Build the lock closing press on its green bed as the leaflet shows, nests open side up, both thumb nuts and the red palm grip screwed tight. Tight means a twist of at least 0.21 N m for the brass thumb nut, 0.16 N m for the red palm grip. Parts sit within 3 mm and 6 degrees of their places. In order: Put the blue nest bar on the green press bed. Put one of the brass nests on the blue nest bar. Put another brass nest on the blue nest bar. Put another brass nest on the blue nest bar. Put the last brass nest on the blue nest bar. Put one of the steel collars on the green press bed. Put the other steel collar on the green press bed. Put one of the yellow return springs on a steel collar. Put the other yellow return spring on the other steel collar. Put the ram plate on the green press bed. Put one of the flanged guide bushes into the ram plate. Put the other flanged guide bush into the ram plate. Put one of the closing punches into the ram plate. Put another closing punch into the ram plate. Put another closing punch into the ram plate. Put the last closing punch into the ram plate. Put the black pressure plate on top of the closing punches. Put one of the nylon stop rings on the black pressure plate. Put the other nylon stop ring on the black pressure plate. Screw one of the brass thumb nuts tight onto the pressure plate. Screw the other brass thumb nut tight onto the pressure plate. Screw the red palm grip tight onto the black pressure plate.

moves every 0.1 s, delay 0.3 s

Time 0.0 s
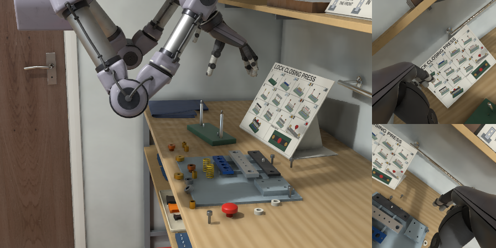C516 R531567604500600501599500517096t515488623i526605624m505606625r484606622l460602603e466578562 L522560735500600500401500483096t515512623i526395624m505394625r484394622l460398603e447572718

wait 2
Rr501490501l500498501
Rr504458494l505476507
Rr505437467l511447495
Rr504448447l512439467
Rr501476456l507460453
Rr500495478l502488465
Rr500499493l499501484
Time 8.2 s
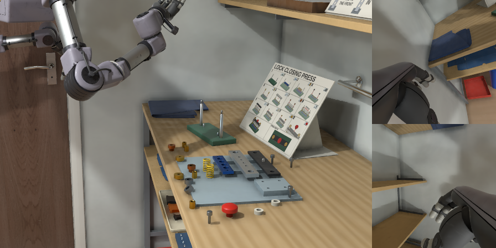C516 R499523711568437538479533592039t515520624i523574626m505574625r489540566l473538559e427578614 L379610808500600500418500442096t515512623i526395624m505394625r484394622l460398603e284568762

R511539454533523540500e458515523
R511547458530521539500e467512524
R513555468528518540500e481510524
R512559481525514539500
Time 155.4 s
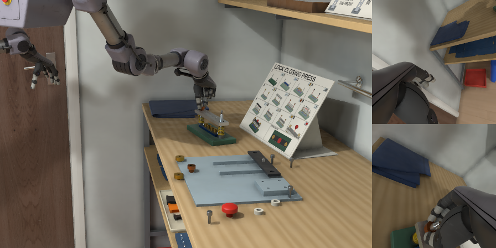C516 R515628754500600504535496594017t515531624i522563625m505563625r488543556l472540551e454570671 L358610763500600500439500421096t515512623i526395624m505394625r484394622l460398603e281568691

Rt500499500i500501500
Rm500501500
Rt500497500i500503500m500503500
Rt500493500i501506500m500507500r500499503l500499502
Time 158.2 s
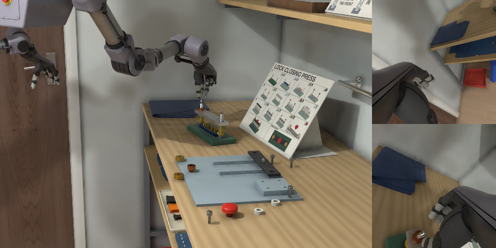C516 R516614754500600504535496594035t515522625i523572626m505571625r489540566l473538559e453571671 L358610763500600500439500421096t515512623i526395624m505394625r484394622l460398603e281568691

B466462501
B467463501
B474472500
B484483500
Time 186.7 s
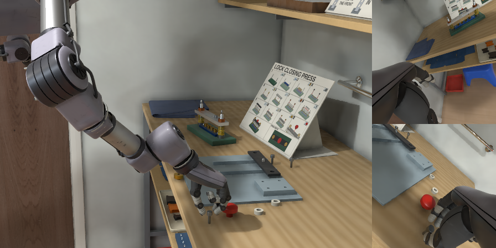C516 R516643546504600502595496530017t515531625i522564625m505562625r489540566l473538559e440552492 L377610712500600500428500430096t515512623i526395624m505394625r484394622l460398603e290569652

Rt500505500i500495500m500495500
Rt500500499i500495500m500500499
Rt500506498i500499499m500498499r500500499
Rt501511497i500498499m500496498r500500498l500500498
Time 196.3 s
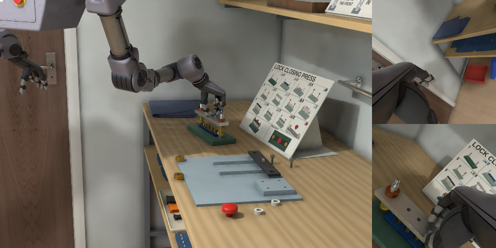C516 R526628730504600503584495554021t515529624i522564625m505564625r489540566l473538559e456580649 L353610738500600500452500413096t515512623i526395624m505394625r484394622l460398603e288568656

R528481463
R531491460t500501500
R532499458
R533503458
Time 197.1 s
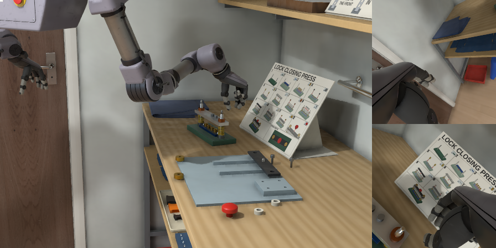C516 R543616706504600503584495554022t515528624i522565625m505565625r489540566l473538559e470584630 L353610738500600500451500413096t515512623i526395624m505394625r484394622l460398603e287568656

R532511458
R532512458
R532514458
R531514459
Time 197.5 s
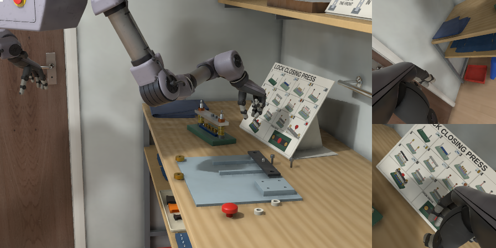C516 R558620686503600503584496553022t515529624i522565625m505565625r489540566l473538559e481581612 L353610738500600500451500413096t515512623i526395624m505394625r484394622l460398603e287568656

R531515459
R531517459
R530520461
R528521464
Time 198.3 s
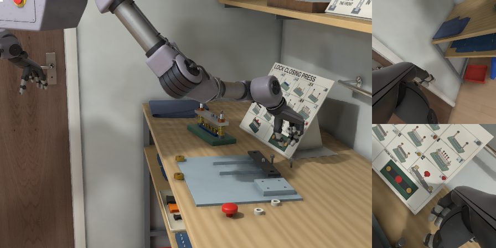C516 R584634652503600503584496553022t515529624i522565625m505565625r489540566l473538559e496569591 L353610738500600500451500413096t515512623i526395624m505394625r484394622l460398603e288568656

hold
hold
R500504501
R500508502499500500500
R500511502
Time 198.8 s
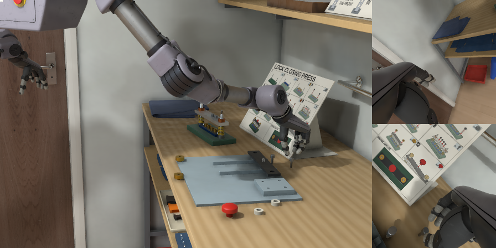C516 R586638648504600503584495553022t515529624i522565625m505565625r489540566l473538559e497569592 L353610738500600500452500413096t515512623i526395624m505394625r484394622l460398603e288568656

R500511501i500499500m500498500
R500510500t500504500i500496500m500495500
R500506500m500495500
R500503500i500495500m500495500
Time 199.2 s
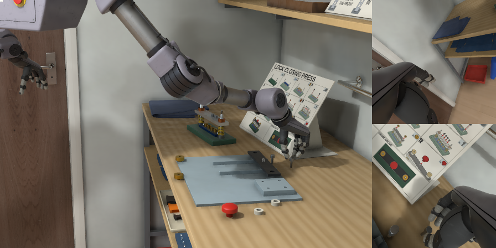C516 R586642649503600502584496553022t515529624i522565625m505565625r489540566l473538559e497570595 L353610738500600500452500413096t515512623i526395624m505394625r484394622l460398603e288568656

Rt500503500i500495500m500495500
Rt500503500i500495500m500495500
Rt500503500i500495500m500495500
Rt500499500i500495500m500494500
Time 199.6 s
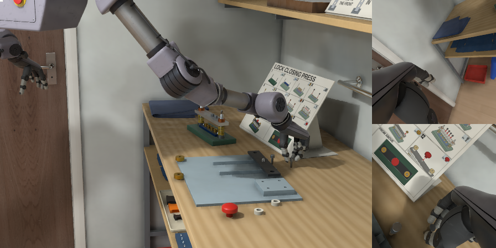C516 R586644648504600502584496553013t515532624i522561625m505560625r489540566l473538559e497571597 L353610738500600500452500413096t515512623i526395624m505394625r484394622l460398603e288568656

R500500500t500502499i500499499m500499499
Rt501508498i500498499m500498498r500500499l500500499
Rt501514496i500498498m500498497r500500497l500500497
R499498501i500496499m500496498
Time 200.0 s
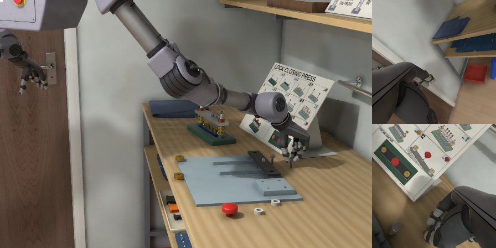C516 R586644648504600502584496553008t515532625i521556626m505554626r489540566l473538559e497571597 L353610738500600500452500413096t515512623i526395624m505394625r484394622l460398603e288568656

R495490507i500494498m500494498r500500497
R490482514500499500500t500509498i499493498r500500497l500500498
R482476525l500500498
R475475534500498500500t501509497r500500497l500500498
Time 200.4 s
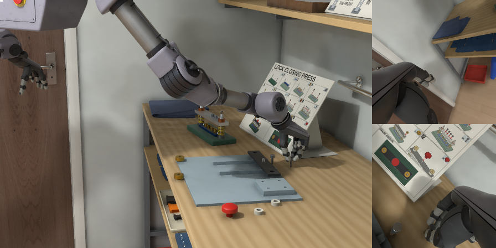C516 R586643649504600502585496553006t515536624i521558625m505556625r489540563l473538556e496571597 L353610738500600500452500413096t515512623i526395624m505394625r484394622l460398603e288568656

R471476540t501510497r500501497l500501498
R470479540500498501500
R470480542r500501498l500501498
R470481542500498500500
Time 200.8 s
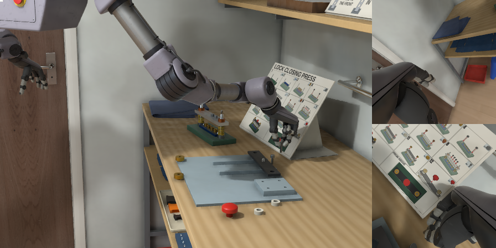C516 R578633661504600502583496555006t515535624i521557625m505555625r489540560l473538554e494572594 L353610738500600500452500413096t515512623i526395624m505394625r484394622l460398603e288568656

R469482543500498500500
R469484542500498501500r500501499l500501499
R469486542500498501500
R468486543500498500500
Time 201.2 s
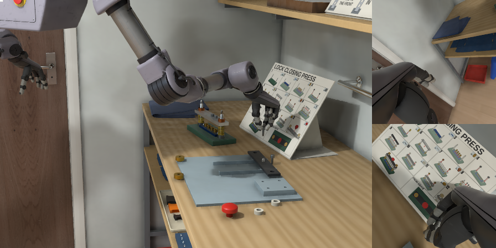C516 R565625679504600502582496557006t515535624i521557625m505555625r488541557l473539552e488577602 L353610738500600500452500413096t515512623i526395624m505394625r484394622l460398603e288569656

R467487544500498500500
R468488544500498500500
R469490543500498500500
R468491543500498500500
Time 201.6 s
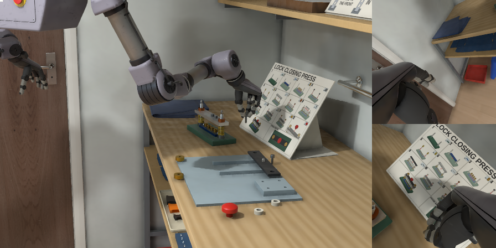C516 R552619697503600502581496559006t515535624i521557625m505555625r488542556l472540551e479582617 L353610738500600500452500413096t515512623i526395624m505394625r484394622l460398603e288569655

R467494544500498500500
R467497545500498500500
R467502544501498500500
R469508541501498500500
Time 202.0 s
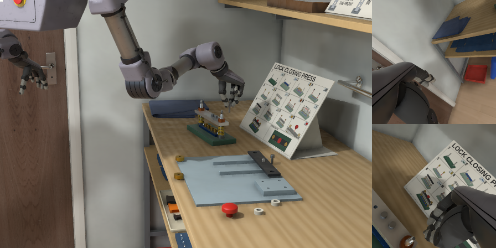C516 R538614715503600502579496561006t515535624i521557625m505555625r488542556l472540551e469582635 L353610738500600500452500413096t515512623i526395624m505394625r484394622l460398603e288569655

R476517530
R486521518500499500500
R495515507
R499505502
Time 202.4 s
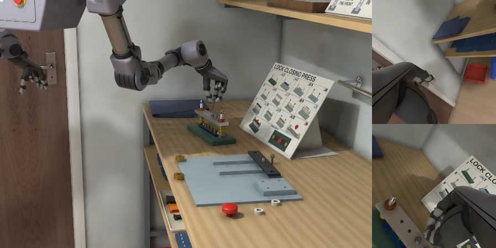C516 R525616734503600503577496564006t515535624i521557625m505555625r488542556l472540551e458578650 L353610738500600500452500413096t515512623i526395624m505394625r484394622l460398603e288569655

hold
hold
hold
hold
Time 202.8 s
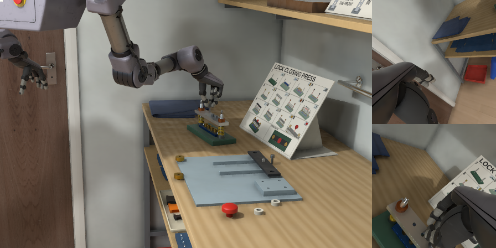C516 R523621737503600503577496564006t515535624i521557625m505555625r488542556l472540551e456577653 L353610738500600500452500413096t515512623i526395624m505394625r484394622l460398603e288569656

R501501500499500501500
R501503500497500503500
R501504500497500503500
R501505500
R500506500
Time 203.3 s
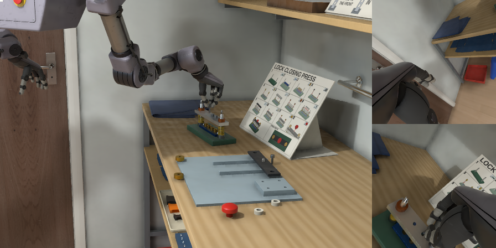C516 R523622737502600502577497564006t515535624i521557625m505555625r488542556l472540551e457577653 L353610738500600500452500413096t515512623i526395624m505394625r484394622l460398603e288568656

R500506500
R500505500
R500505500
R499506500
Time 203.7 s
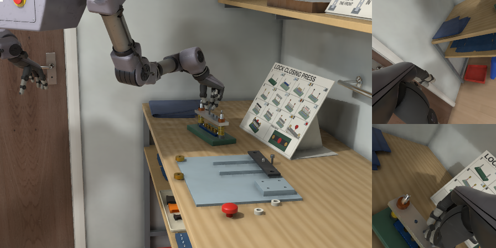C516 R523624737500600500577500564006t515535624i521557625m505555625r488542556l472540551e458576654 L353610738500600500452500413096t515512623i526395624m505394625r484394622l460398603e288568656

R500506500
R500506500
R500506500
R500504500
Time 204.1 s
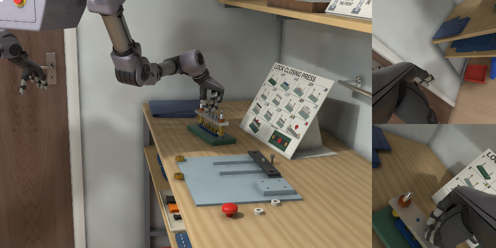C516 R523626737500600500577500564006t515535624i521557625m505555625r488542556l472540551e458576654 L353610738500600500452500413096t515512623i526395624m505394625r484394622l460398603e288568656

R500502500
Rt501505499i500497499m500498499
Rt500501500i500501500m500501500
Rt500499500
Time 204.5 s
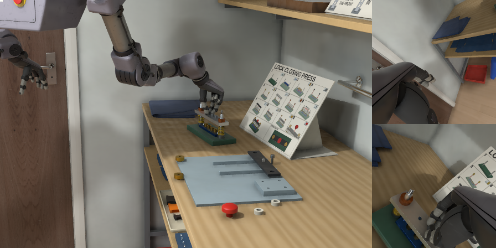C516 R523628737500600500577500564006t515535624i521556625m505555625r488542556l472540551e458576654 L353610738500600500452500413096t515512623i526395624m505394625r484394622l460398603e288568656

Ri500501500m500501500
Rt500499500i500501500m500501500
Rt500499500i500502500
Rt500495500i501506500m500506500
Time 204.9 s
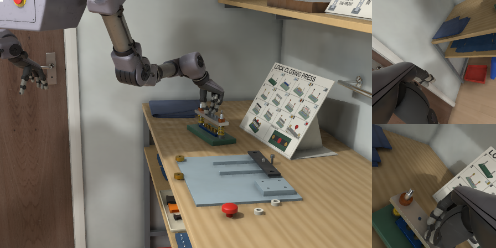C516 R523628737500600500577500564008t515534624i521558625m505556626r488542556l472540551e458576654 L353610738500600500452500413096t515512623i526395624m505394625r484394622l460398603e288568656

Rt500493500i501508500m500510500r500499505l500499504
Rt500492500i501508500m500511499r500498506l501498505
Rt500494500i501507500r500498507l501498506
R500501500t499500500r500499505l500499504
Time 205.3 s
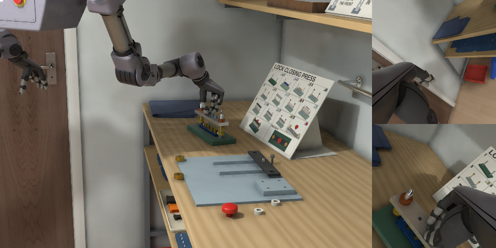C516 R523628737500600500577500564013t515532624i522560625m505559625r488542556l472540551e458576654 L353610738500600500452500413096t515512623i526395624m505394625r484394622l460398603e288568656

Rt500503500m500498501l500500503
Rt500504500i500502501r500500502l500500502
Rm500496500
Ri500500501m500497500
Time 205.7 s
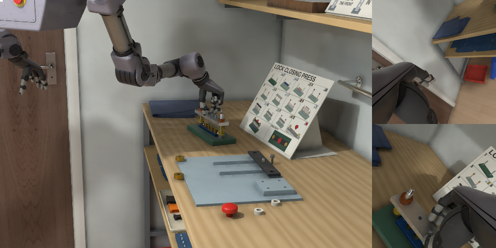C516 R523629737500600500577500564027t515526624i522566624m505568625r489540564l473538558e458576654 L353610738500600500452500413096t515512623i526395624m505394625r484394622l460398603e288568656

R500494499t500498500i500502501m500501500
R500482499
R505471492500498500500t500499500i500498500m500501500
R515469478500496500500t500501500
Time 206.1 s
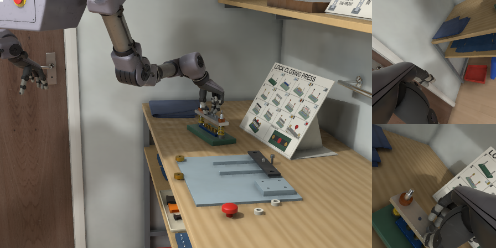C516 R523628737500600500577500564022t515529624i522568626m505564625r489540566l473538559e458576654 L353610738500600500452500413096t515512623i526395624m505394625r484394622l460398603e288568656

R524477463500494500500i500497499
R528488455500492500500
R530496452500491500500i500499500
R530502452501491500500
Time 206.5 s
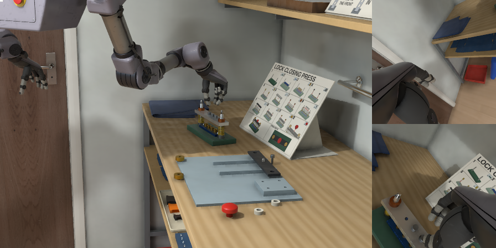C516 R527617731500600500574500567023t515528624i522567626m505566625r489540566l473538559e459578651 L353610738500600500451500413096t515512623i526395624m505394625r484394622l460398603e288568656

R529505453501491500500
R529508453500491500500
R530509454500491500500
R530511454501492500500
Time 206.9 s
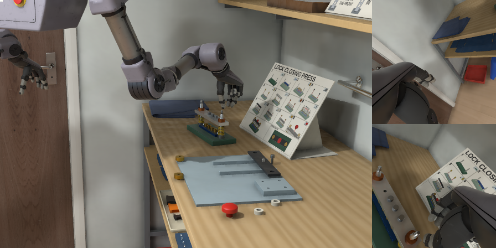C516 R539616710501600501565498576022t515528624i522566626m505565625r489540566l473538559e471582632 L353610738500600500451500413096t515512623i526395624m505394625r484394622l460398603e287568656

R529513454501492500500
R528515453501492500500
R528515454501492500500
R528517455501492500500
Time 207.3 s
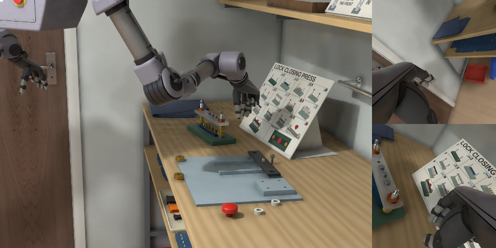C516 R551620690501600502554498584022t515528624i522566626m505565625r489540566l473538559e484580610 L353610738500600500451500413096t515512623i526395624m505394625r484394622l460398603e287568656

R528519456501492500500
R527522456501492500500
R523522463501493500500
R516523474501495500500
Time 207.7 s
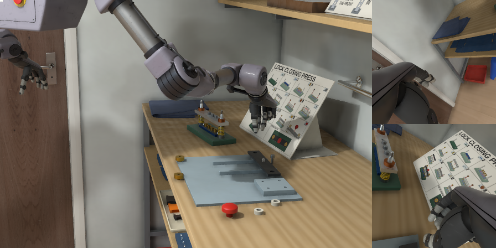C516 R563627670501600503543497590022t515528624i522566626m505565625r489540566l473538559e495571591 L353610738500600500451500413096t515512623i526395624m505394625r484394622l460398603e287568656

R509518485501497500500
R503508494
hold
R500500500
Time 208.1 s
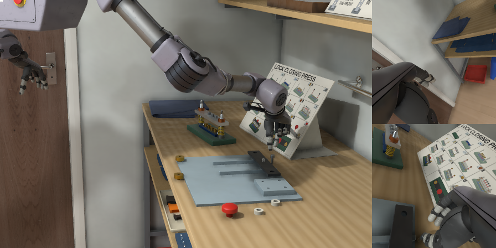C516 R571636657501600504536496593022t515528624i522566626m505565625r489540566l473538559e501564587 L353610738500600500452500413096t515512623i526395624m505394625r484394622l460398603e288568656

hold
R500503501499500500500
R501507501
R500510501
R500511501
